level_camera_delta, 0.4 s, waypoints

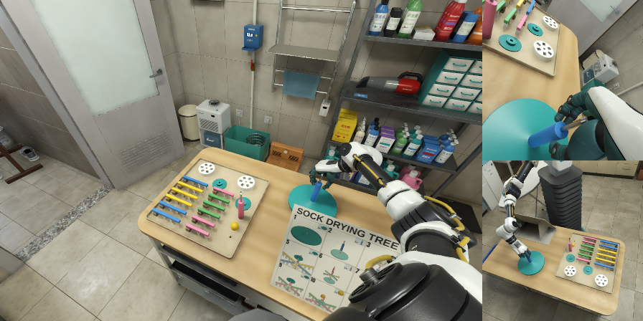R 317 652 577, 0 100 0, -73 0 68, 27, tips 15 26 124, 24 68 125, 6 68 125, -10 41 64, -22 40 58. Base. Head -30 42. Camera 790, 0 67 74, 100 0 0

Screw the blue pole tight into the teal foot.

R498501501500465500499t500500500i500499500m500499500r500499501l500500501 B500500500
